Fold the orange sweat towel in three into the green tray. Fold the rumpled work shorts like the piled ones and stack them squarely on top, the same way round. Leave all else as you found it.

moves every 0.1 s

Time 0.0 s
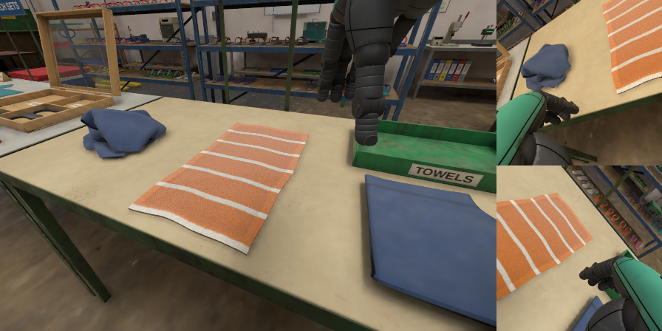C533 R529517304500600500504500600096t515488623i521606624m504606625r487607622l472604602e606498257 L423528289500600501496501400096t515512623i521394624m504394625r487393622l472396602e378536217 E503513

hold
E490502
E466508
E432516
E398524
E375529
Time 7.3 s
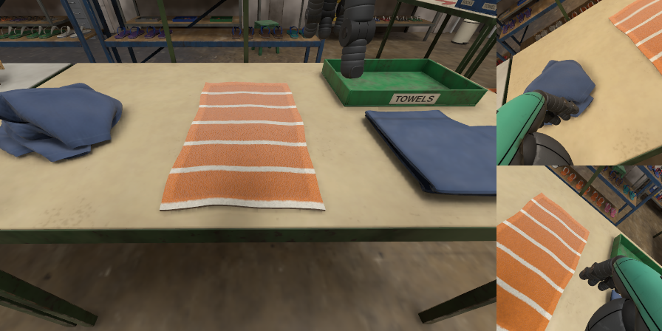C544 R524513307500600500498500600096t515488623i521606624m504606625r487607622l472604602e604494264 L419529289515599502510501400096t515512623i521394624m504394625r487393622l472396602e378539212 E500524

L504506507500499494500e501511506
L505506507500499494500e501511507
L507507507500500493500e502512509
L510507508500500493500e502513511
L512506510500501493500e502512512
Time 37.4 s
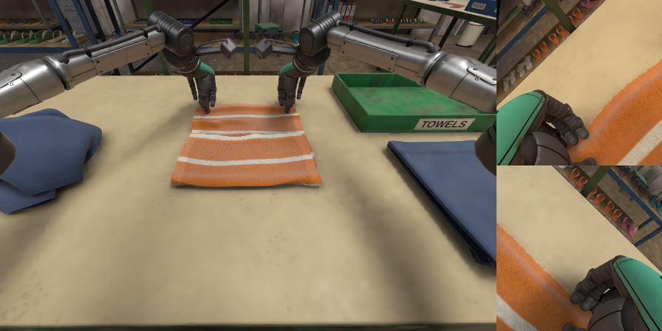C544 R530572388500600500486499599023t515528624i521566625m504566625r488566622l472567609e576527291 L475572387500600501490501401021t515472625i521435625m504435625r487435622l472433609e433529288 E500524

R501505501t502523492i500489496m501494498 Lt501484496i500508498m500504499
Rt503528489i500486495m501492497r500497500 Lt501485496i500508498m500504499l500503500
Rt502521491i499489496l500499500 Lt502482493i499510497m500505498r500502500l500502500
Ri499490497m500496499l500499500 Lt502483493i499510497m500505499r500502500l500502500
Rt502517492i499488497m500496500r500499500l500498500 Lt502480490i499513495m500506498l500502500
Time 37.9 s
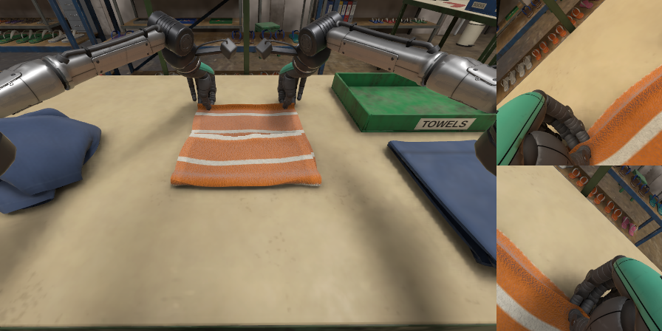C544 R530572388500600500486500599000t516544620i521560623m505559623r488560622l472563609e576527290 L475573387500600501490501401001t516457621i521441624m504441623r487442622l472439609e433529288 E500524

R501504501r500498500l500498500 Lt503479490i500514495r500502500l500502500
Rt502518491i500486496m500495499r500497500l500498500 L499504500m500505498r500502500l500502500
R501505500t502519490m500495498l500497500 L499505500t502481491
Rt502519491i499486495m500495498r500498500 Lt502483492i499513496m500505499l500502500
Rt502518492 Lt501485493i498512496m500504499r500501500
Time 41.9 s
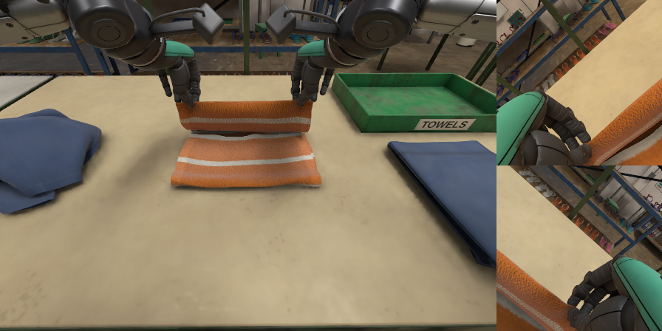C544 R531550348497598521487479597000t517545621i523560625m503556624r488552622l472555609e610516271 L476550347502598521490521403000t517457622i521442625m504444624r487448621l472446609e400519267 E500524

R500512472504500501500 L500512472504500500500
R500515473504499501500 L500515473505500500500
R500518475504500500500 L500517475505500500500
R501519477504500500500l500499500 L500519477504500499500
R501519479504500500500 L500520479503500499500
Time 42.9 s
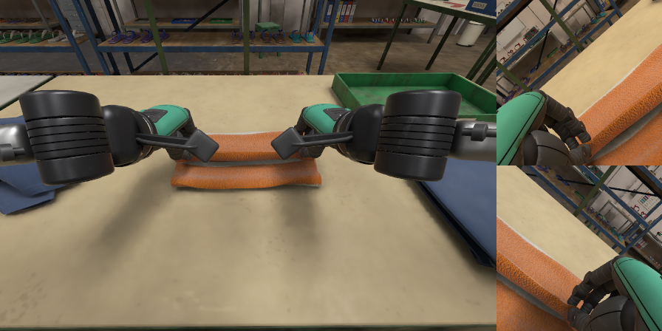C544 R531565328495594533487467593000t517546621i523560626m504556624r488552622l472554609e619524263 L476565327503594533491533406000t517456622i521442626m504444624r487448621l472447609e391527258 E500524

R500506496 L500506496
R501503498501500500500 L500503498
L500501499
hold
hold
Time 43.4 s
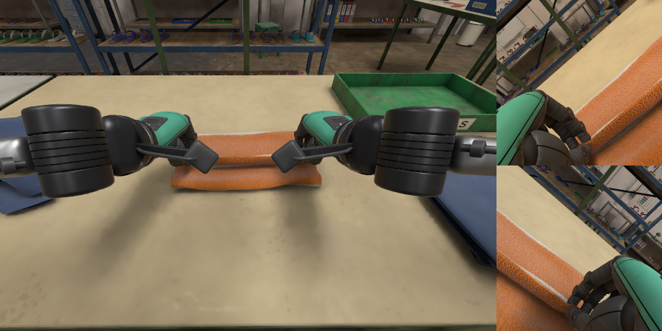C544 R532566327495594534487466593000t517546621i523560626m504556624r488552622l472554609e620525263 L476566326503594533491533406000t517456622i521442626m504444624r487448621l472447609e391527258 E500524

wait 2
L500500500501500500500
Rt501515493i498486495m501496498r499502500l500502500 Lt501483492i499514494m501504498r500498500l500498500
Rt499500500i498494498m501500500r499505500l500505500 L500500499500500500500t499497499i499506498m501500500r500494500l500494500
R500499499499500500500t498490503i498499500m500504501r500507500l500506500 L499499499t498508502i500500499m500497501r500492500
Rt498485503i499502500m500507501r500508500l501506500 L499499499t498513503i500497500m500494501r500491500l500494500
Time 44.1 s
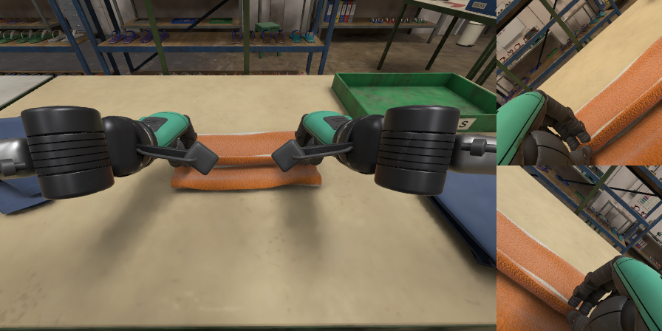C544 R532566327495594533487467593004t516540623i521559626m504558625r487558622l472559609e620524263 L476566326503594533491533406003t516460623i521442625m504442625r487442621l472441609e391528258 E500524

R500499499i499501500m499505501r500504500 L499499498t498511502i500498500m499496501r500496500l500496500
R500499498t499490501i500505500m500506500r500506500l500507500 Lt499510501i500494500m500494500r500494500l501493500
Rt500498500i500502500m500501500r500502500l500504500 L500499498t500502500i500498500m500499500r500499500l500496500
R500499498500500499500t500496500i500506500m500505500r500506500l500507500 Lt501504500i500494500m500495500r500494500l500493500
R500499498t500499500i500502500m500501500r500502500l500502500 L500499498t501501500i500498500m500498500r500498500l500497500
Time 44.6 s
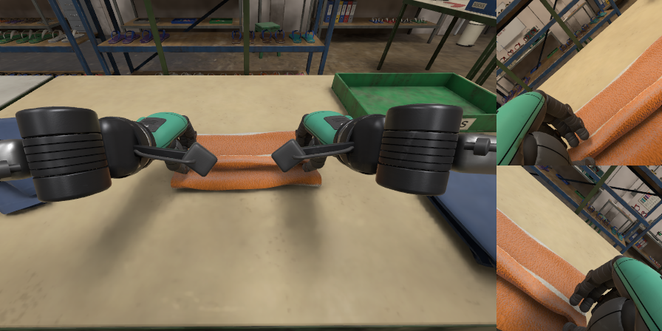C544 R532566326496594533487467594022t515529624i521565626m504565625r487566622l473568609e620524263 L476566325503594533491533406021t515471625i521435625m504435625r487435621l472433610e391528258 E500524

R499499497t500495500i500506500m500506500r500506500l500506500 L500499498t500506500i500494500m500494500r500494500l500494500
R500498497499500500500t500498500i500501500m500501500r500502500l500501500 L500499497t500502500i500499500m500498500r500499500l500499500
R500498497t500494500i500506500m500506500r500506500l500506500 L500498497t500506500i500494500m500494500r500494500l500494500
R500498498499500500500t500498500i500501500m500501500r500501500l500501500 L500498497499500500500t500501500i500499500m500498500r500498500l500498500
R500496497496500500500t500493500i500506500m500506500r500506500l500506500 L501496497496500501500t500506500i500493500m500494500r500493500l500493500
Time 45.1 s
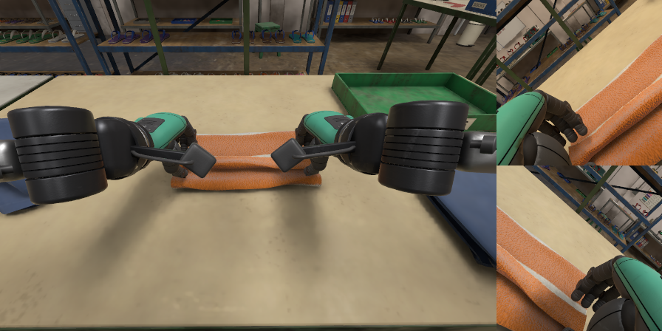C544 R532566325496595531487468594032t515523625i521570626m504570625r487571622l472573609e620524263 L476566324503595532491532406032t515476625i521430625m504429625r487429621l472427610e391527257 E500524

R500493497492500499500t500498500i500501500m500501500r500501500l500501500 L501494497492500501500t500502500i500498500m500499500r500499500l500499500
R500490496490500499500t500494500i500506500m500506500r500506500l500507500 L500490496490500501500t500507500i500494500m500494500r500494500l500494500
R500489495490500499500t500499500i500501500m500501500r500501500l500502500 L499488495489500501500t500502500i500499500m500499500r500499500l500499500
R499488495490500499500t500494500i500507500m500507500r500506500l500506500 L500488495490500502500t500506500i500494500m500494500r500494500l500494500
R499488496490500498500t500499500i500501500m500501500r500501500l500501500 L500489495491500502500t500501500i500499500m500499500r500499500l500499499
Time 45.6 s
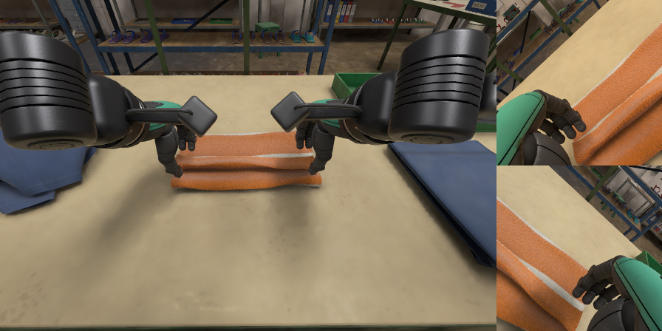C544 R532561322498599515487485598045t515517625i521577626m504577626r487577622l472580610e618520264 L476561321501599516490516402045t515483625i521423625m504423626r487423622l472420610e392524259 E500524

R500490496491500498500t500494500i500506500m500506500r500506500l500506500 L500490496491500501500t500506500i500494500m500493500r500494500l500494499
R500490496492500499500t500498500i500501500m500501500r500502500l500501500e496490502 L500490496491500501500t500502500i500499500m500499500r500499500l500499500e504490503
R500491496492500499500t501493500i500507500m500507500r500507500l500506500 L501490496491500501500t500507500i500494500m500494500r500494500l500493500
R500490496492500499500m500505500 L501491496492500501500r500495500
L500494498495500501500l501497500
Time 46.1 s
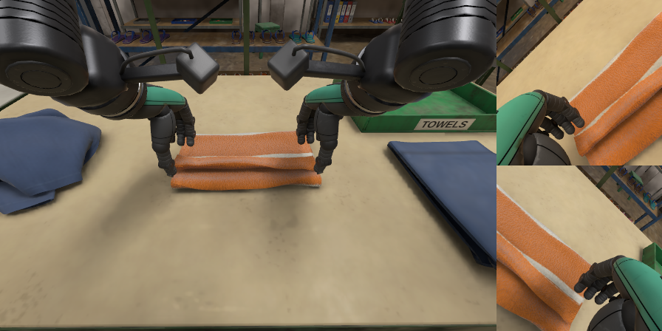C544 R532556319500600501486499599059t515510625i521584626m504584626r487584622l472587610e616516265 L476556318500600501490501400058t514490625i521417625m504417626r487416622l472413609e395520261 E500524

R499497499498500500500t500498500
hold
R500499500 L500500499
hold
R499500502499499500500 L501500501499501500500
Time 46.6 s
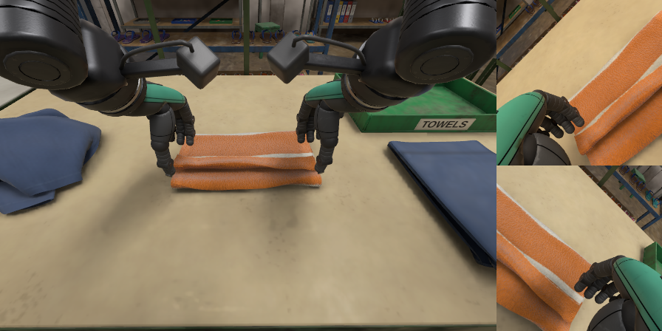C544 R532556319500600500486500599060t515509625i521584626m504584625r487585622l472587610e615516265 L476556318500600501490501400059t514491625i521416625m504416626r487415622l473414609e395519261 E500524

R497500504498499500500 L503500504498501500500
R494500508495498499500 L505500509495502501500
R492501513493496498500 L508500513493504501500
R491502515491495498500 L509501515491505502500
R491503515490495498500 L509502515490505502500
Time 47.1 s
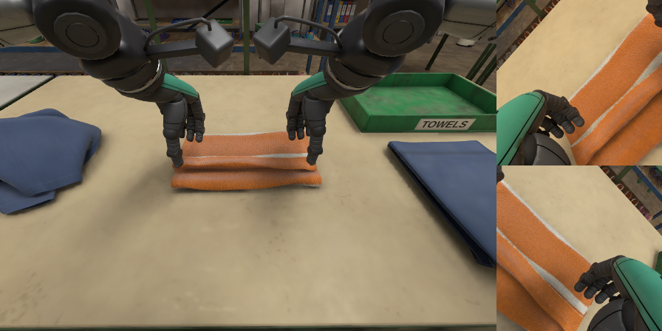C544 R528557324503599489481512597060t515509625i521584626m504584625r487585622l472587610e611515270 L479557323497599489485489402059t514491625i521416625m504416626r487415622l473414609e400519266 E500524

R491503513490495498500 L509503513490505502500
R492504511490494498500 L508504511490506502500
R494506509490494498500 L506505508490506502500
R495507507490495498500 L504506506489505502500
R497510504491496498500e488500508 L503509504491505502500e510500508
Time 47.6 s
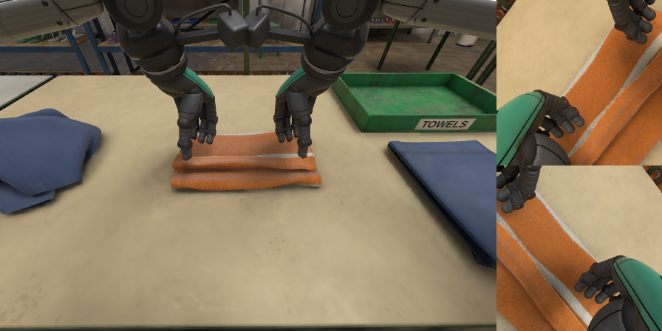C544 R525559329509595471473530591060t515509625i521584626m504584625r487585622l472587610e602516277 L482559327493595471476470408059t514491625i521416625m504416626r487415622l473414609e408519274 E500524

R498514501494497498500 L502514502494504502500
R500516499497498499500 L501516500496502501500
R500515499 L500516499
R500512499 L500512498
R500506499500500500500
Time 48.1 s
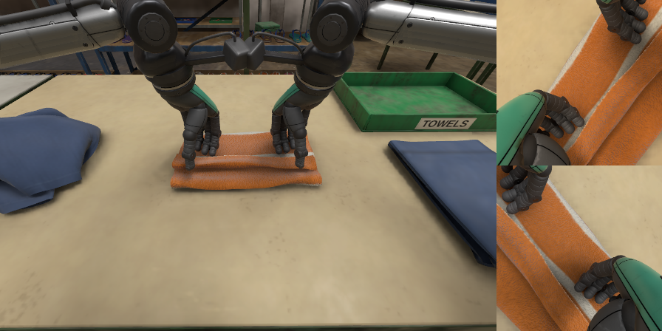C544 R525566328511594467471534589060t515509625i521584626m504584625r487585622l472587610e600518279 L483566327491594467474465410059t514491625i521416625m504416626r487415622l473414609e409521275 E500524

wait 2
L500500500
hold
L500501500
L500501500
hold
Ri500500499
Li500499500
Rm501500499 Lm500499500
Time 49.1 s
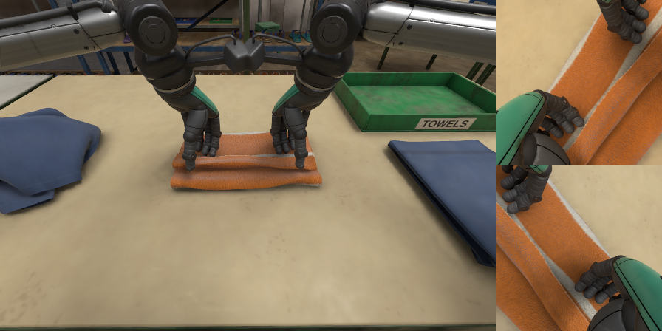C544 R525566328511594467471534589061t515509625i521584625m504584625r487585622l472587610e601518279 L482567327491594467474466410060t515491625i521416625m504416626r487415622l473414609e409521275 E500524

R500500499 L500500499
R500501497 L500500497i499499500
R500501493 L499500494
R500501490i500499501 L499500490
R500500487m500500501 L499499487m500500499
R500499484m499500501 L500499484
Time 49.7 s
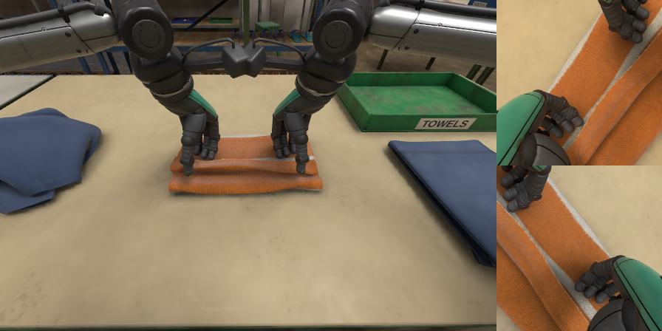C544 R525567325511594468471534589061t515509625i521584625m505584624r487585622l472587610e602518278 L482567325491594467474466410061t515491625i520415625m504415625r487415622l473414609e407521274 E500524

R500498483 L500498483
R501497483 L500497483i501500500
R500495483 L500495484m500500501
R500494483 L500494484e494494494
R500493484 L500494484
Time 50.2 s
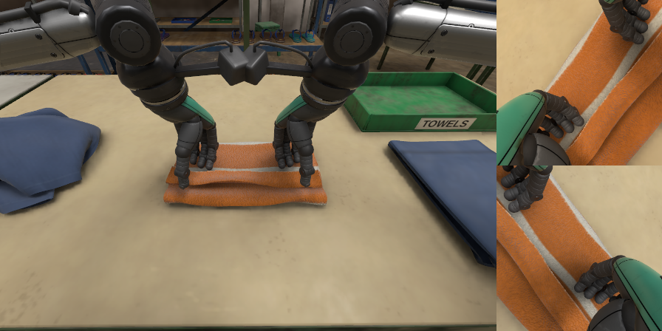C544 R525565316511594468471534589060t515509625i521584626m504584625r487585622l472587610e605517275 L483565316491594467474466410061t515491625i521415625m504415625r487415622l473414609e404520271 E500524

R500493484e505493494 L500493484
R500493485i500501500 L500493484
R501492485 L499492485
R501492486 L499493486
R501492487 L499492487
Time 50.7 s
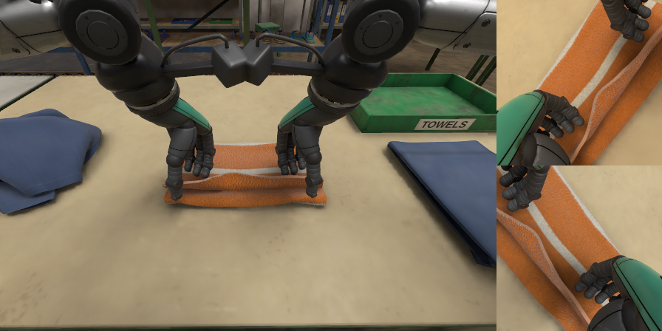C544 R526562309511594468471534589061t515509625i521584626m504584625r487585622l472587610e608515273 L483562308491594467474466410061t515491625i521415625m504415625r487415622l473414609e402519269 E500524

R501494490 L499493490
R501495493 L499495493
R500497496 L500497496
R500498498
hold
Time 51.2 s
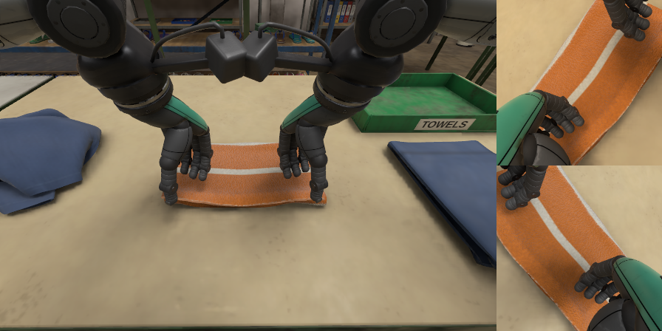C544 R526560306511594468471534589061t515509625i521584626m504584625r487585622l472587610e609515272 L482560305491594467474466410061t515491625i521415625m504415625r487415622l473414609e401518268 E500524

hold
hold
B496501500
R500500500 B486502500
L499499499 B475504501
B472504501
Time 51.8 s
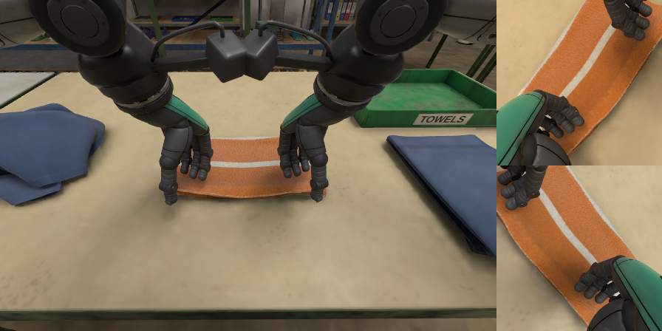C544 R526560306511594467471535589061t515509625i521584626m504584625r487585622l472587610e609515273 L482560305491594466474465410061t515491625i521415625m504415625r487415622l473414609e402518269 E500524

B482503501
hold
hold
hold
hold
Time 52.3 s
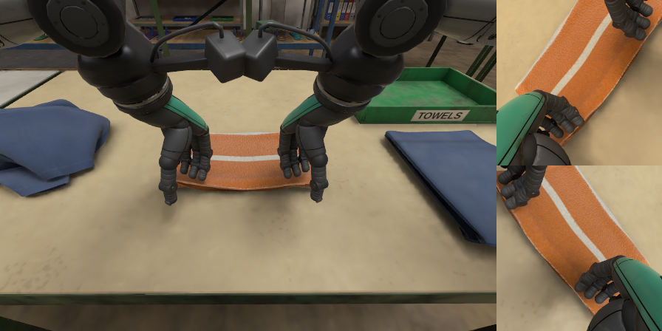C544 R526560305511594467471535589061t515509625i521584626m504584625r487585622l472587610e608514271 L482560305491594466474465410061t515491625i521415625m504415625r487415622l473414609e401518267 E500524

hold
hold
hold
hold
hold
